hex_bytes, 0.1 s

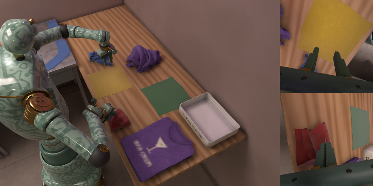R -190 1090 764, 41 75 52, 61 -65 45, 2. L -248 1020 1137, 0 100 0, -79 0 -61, 37. Base. Camera 1984, -3 77 64, 100 3 0

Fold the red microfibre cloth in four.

8178BA7E187480C890F47800800800800800800AA0800800800
